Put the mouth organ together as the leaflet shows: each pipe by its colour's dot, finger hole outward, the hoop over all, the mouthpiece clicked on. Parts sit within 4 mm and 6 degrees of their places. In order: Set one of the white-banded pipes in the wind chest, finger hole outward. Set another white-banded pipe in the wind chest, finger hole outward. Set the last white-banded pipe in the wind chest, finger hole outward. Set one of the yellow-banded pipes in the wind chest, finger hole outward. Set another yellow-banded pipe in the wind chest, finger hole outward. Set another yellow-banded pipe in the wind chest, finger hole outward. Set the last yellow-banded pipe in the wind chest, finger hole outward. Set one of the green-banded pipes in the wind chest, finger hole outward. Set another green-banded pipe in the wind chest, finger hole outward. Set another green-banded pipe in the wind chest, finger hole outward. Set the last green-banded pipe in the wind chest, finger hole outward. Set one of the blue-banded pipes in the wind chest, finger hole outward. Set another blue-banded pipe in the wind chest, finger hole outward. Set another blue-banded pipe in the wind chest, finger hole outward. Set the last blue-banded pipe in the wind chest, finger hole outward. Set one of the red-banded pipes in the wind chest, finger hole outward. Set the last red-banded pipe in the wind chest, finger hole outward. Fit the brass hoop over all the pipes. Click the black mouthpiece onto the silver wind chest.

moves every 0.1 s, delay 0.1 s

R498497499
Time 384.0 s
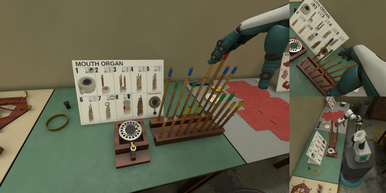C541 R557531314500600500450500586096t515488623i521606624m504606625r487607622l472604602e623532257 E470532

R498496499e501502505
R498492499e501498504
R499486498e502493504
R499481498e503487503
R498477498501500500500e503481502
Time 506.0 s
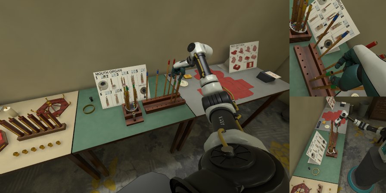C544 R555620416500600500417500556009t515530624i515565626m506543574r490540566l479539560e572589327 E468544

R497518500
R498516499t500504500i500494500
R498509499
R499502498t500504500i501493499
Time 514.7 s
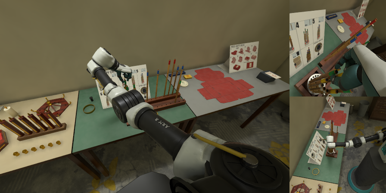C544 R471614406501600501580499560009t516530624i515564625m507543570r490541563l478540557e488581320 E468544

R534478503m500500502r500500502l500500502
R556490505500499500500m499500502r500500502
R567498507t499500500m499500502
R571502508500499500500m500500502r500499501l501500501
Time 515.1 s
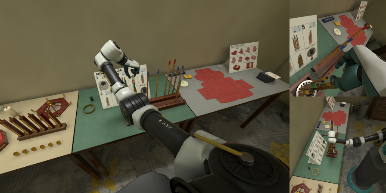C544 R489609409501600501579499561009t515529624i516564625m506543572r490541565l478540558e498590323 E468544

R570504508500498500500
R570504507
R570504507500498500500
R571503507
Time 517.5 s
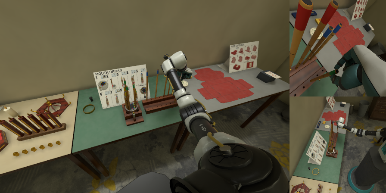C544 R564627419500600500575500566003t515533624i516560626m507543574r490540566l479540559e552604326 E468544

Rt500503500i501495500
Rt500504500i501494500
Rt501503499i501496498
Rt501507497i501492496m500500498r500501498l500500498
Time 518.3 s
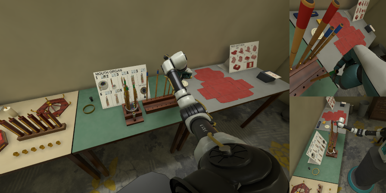C544 R564627419500600500570500571000t515535624i516556625m507543570r490540562l479540556e555604325 E468544

R501497498501474500500t501509498m500500497r500500497l500500498
R501497498500471500500
R500498499500471500500m500500497r500501497l500500498
R499498499500471500500
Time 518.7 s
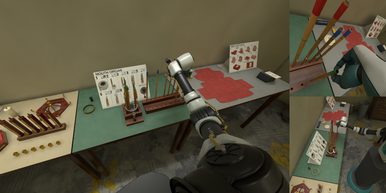C544 R564627419500600500539500592000t515535624i516556625m507544567r490540559l479540554e566604321 E468544

R499498499500470500500m500500497r500501498l500501498
R499497499501470501500
R499497499501470501500m500501498r499501499
R499497498500472501500
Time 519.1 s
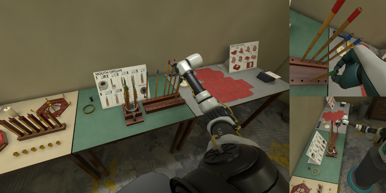C544 R564627420500600501500499600000t515535624i516556625m507544564r490541557l479541552e577600318 E468544

R500498498500474500500m500501499r499501499l500501499
R500498499500480500500
R500498499500486500500
R499497499500492501500
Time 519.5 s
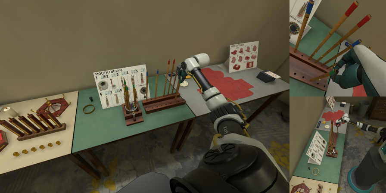C544 R564627420500600500471500596000t515535624i516556625m507545563r490542556l478542551e580596318 E468544

hold
hold
hold
Rt501507498i501494498r500501500
Rt500502499i500498499
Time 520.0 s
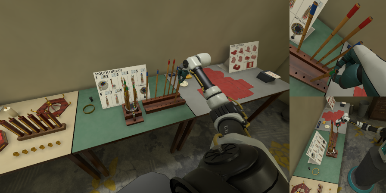C544 R564626420499600500469500595001t515535624i516557625m507545563r490542556l478542551e580596319 E468544

Rt500499500i500501500r500499500
Rt500497500i500503500r500499500
Rt500496500i499503500
hold
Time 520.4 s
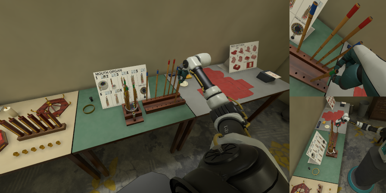C544 R564626420499600500469500595005t515532624i516559625m507545563r490542556l478542551e580596319 E468544

Rt500499500i499502500m500498503r500500503l500499503
Ri500502500m500498504r500499504
R499496498t500498500i499503500m500498505l501497504
R499485498t500498500i500503500m499500506r500499505l501499504
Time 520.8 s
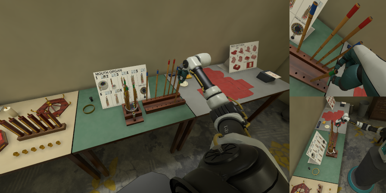C544 R564626419499600500469500595007t515531624i515562625m507543567r490541560l478540554e580595319 E468544

R499473499500502500500l500500503
R499471499500512500500m500501504r500500504l500500503
R499479498500524500500
R498488497500531499500m500500502r500500502
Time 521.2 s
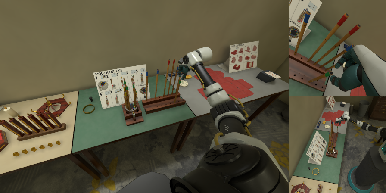C544 R564617420499600500483500599010t515529624i515565625m507543573r490540565l478539558e580594320 E468544

R498494497500534499500l501500501
R498496498500535499500m500500501
R498497498500535500500
R498497498500531500500
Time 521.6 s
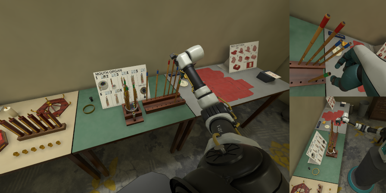C544 R564616419500600500529500596010t515529624i515565625m507543574r490540566l479539559e570600322 E468544

R499499498500527499500
R499504498500519499500
R499510498499512499500
R500508497
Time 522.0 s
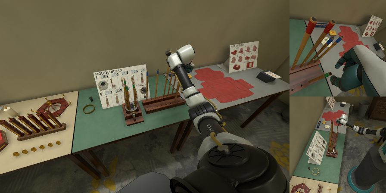C544 R564618419500600500555500584010t515529624i515565625m507543574r490540566l479539559e561602324 E468544

R500503498500502500500
hold
hold
hold
R500505499
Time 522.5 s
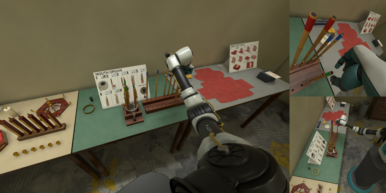C544 R564619419500600500556500583010t515529624i515565625m507543574r490540566l479539559e560603324 E468544

R501513500
R502518500
R501515499t500504500i500496500
R500508499
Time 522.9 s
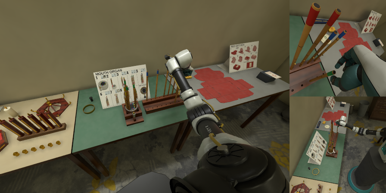C544 R564625419500600500556500583010t515529624i515564625m507543574r490540566l479539559e560605323 E468544

Rt500504500i500495500
Rt500504500i500495500
R499498498t500504500i500495500
Rt500504500i501495500
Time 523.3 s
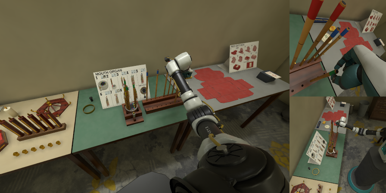C544 R564626420500600500556500583002t515534624i516559626m507543574r490540566l479539559e560605323 E468544

Rt500502499i500497499
Rt501506498i501493497m500500498r500500498l500500498
R500496498t501509497i502491496m500500497r500500497
R500485498m500500497r500500497l501500497
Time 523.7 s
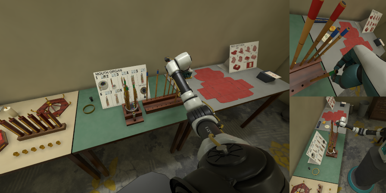C544 R564626419500600500556500583000t515535624i516557625m507543573r490540565l479539558e560605323 E468544

R500472498t501510497m500500497r500500497
R498461499500499500500m500500497r500500497l501501497
R495457498500498500500m500500497r500500497
R487460498500494499500m500500497r500500497l500500498
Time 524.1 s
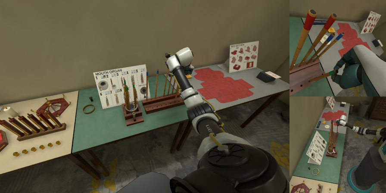C544 R564616419500600500556500583000t515536624i517557625m507543569r490540561l479540555e559601326 E468544

R479467497500490499500m500500497r500501497l500500498
R471479496500487500500
R466488496500485500500m500500497r500501498l500501498
R457495495499482500500
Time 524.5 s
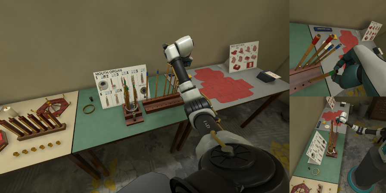C544 R556605419501600500544499590000t515536624i517557625m507544566r490541558l479540553e555599328 E468544

R450497495500478500500
R444498495500475501500m500501499r500501499l500501499
R441498494500473501500
R440498494500473501500
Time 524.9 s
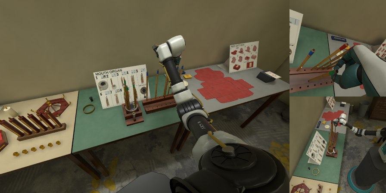C544 R536605417500600500515500599000t515536624i517557625m507544563r490542557l478541551e545602328 E468544

R439498494500473500500t502509497r499501499
R440498494500473500500
R441498495500473500500
R442498496500474501500
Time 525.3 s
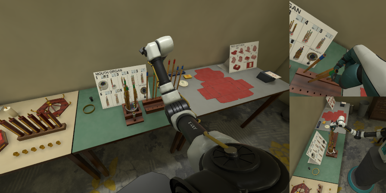C544 R512605415501600500478500598000t516536624i517557625m507545563r490543556l478542551e532601329 E468544

R443498497500475501500
R448498493501478501500
R455498489501482500500
R463499490500485500500
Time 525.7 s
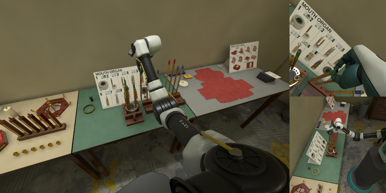C544 R491605414500600500448500585000t516536624i517557625m507545563r490543556l478542551e520598328 E468544

R470499495500488500500
R478500495500491501500
R485502491500495501500
R492501491
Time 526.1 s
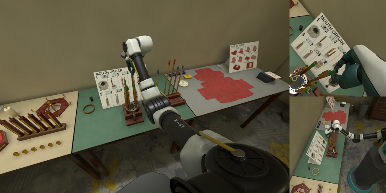C544 R480606412500600500435500576000t516536624i517557625m507545563r490543556l478542551e515597328 E468544

hold
hold
hold
hold
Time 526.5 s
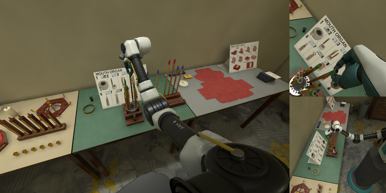C544 R479606410500600500435500576000t516536624i517557625m507545563r490543556l478542551e515598327 E468544

hold
R501499497501500500500
R502499496
R503500495
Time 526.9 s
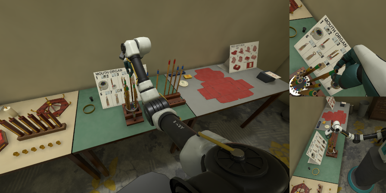C544 R479606410500600501435499576000t516536624i517557625m507545563r490543556l478542551e515599327 E468544

R503500496
R503500496501500500500
R503500496
R503500495501501500500
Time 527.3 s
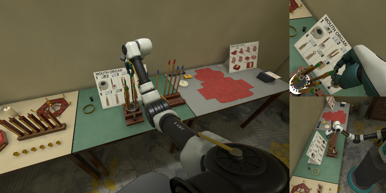C544 R481607409500600501435499576000t516536624i517557625m507545563r490543556l478542551e517600326 E468544

R503500495
hold
hold
R500499498
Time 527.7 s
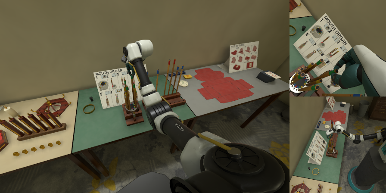C544 R482608408500600502436498577000t516536624i517557625m507545563r490543556l478542551e517602325 E468544

hold
hold
hold
R499499498
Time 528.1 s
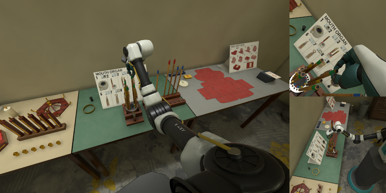C544 R482608408500600502436498576000t516536624i517557625m507545563r490543556l478542551e518602325 E468544

R499500499
R499501499
R500501498
R500500498
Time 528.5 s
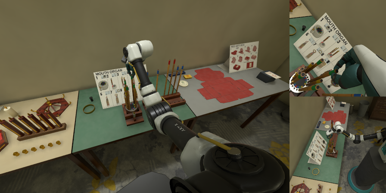C544 R482609408500600502436498576000t516536624i517557625m507545563r490543556l478542551e518602325 E468544

hold
hold
hold
R500506498
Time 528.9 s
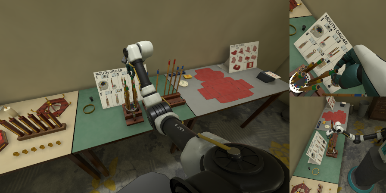C544 R482609408500600502436498576000t516536624i517557625m507545563r490543556l478542551e518602325 E468544

R500514498
R500519498
R500517498
R499511498
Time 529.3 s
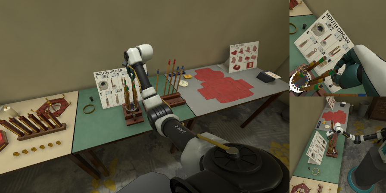C544 R482615408500600502436499576000t516536624i517557625m507545563r490543556l478542551e519606323 E468544

R499503498
hold
hold
Rt500504499i500495499
Rt499500500i500499500
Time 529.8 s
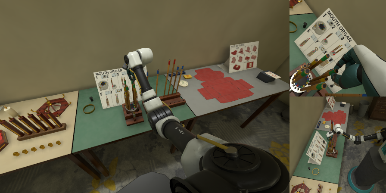C544 R482617408500600502436498576000t516536624i517557625m507545563r490543556l478542551e519606323 E468544

Rt500498500i500502500
Rt500497500i500503500
hold
Ri500502500m500500501r500500501l500500501
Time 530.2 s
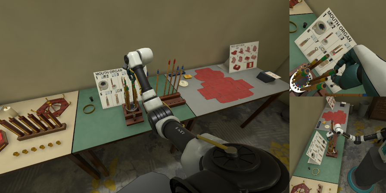C544 R482617408500600502436498576004t515533624i516560626m507545563r490543556l478542551e519606323 E468544

Rt500499500i499502500m500500502r500500503l500499504
Rt500499500m500499507r500499504l501497504
R500491498t500497500i499503500m500499505r500498506l500499504
R500478498r500499504l500500503
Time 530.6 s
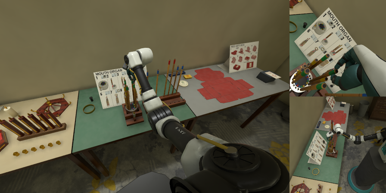C544 R482616408500600502436499576007t515531624i515563626m507543569r490541561l478539555e519606323 E468544

R507471497496503500500m499500502r500501503l500500503
R520475495489508500500r500500502
R531486493482514501500m500500502r500500502l501500502
R535493493476518503500m500500502
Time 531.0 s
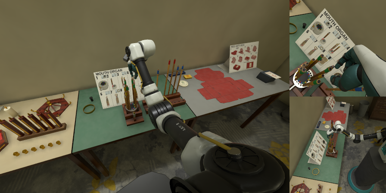C544 R488608406499599489443508582009t515530624i515564626m506543571r490541564l478539558e522600328 E468544

R533498494473521504500m500500502r500500501l501500501
R532499494473523506500m500500502r500499501
R532504493474525507500m500500502
R533512492475525508500
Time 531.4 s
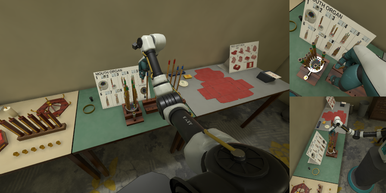C544 R500608403483589457468536588009t515530624i515564626m506543573r490540566l479539559e531594333 E468544

R531529492479522507500
R524549493486516506500
R516565494491510504500
R510569495496505502500
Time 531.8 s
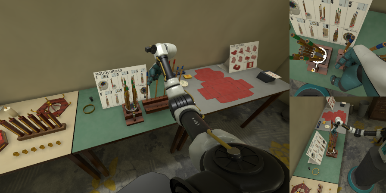C544 R510625400464575444484554583009t515530624i515564626m506543574r490540566l479539559e542599330 E468544

R506566496
R503560495500501500500
R501548494
R498535492
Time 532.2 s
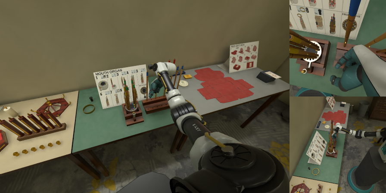C544 R512649399463574444486555582009t515530624i515564626m506543574r490540566l479539559e543606326 E468544

R497520492
hold
hold
hold
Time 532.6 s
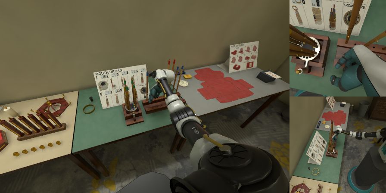C544 R511655398463574444486555582009t515530624i515564626m506543574r490540566l479539559e543608324 E468544

hold
hold
hold
R499498499
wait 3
R502492501502506500500
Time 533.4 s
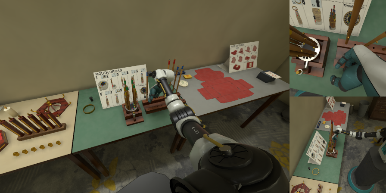C544 R511655398463574444486555582009t515530624i515564626m506543574r490540566l479539559e543608324 E468544

R504485504504511499500
R507476508507518498500
R508471510508523497500
R509467512509527496500
